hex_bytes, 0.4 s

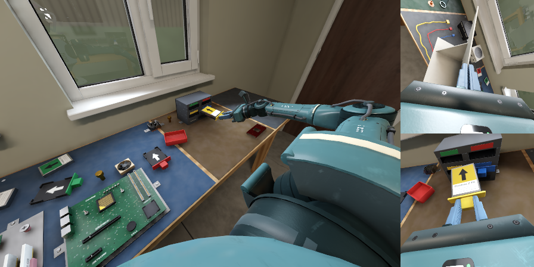R 124 376 633, -73 48 48, 55 1 83, 27. L -550 25 -289, -68 65 35, -2 -50 87, 2. Base. Head -42 38. Camera 462, 0 62 79, 100 0 0

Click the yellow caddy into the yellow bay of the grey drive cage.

72578A8C4A9E82969CFD5800800800800800800FF3800800800800800
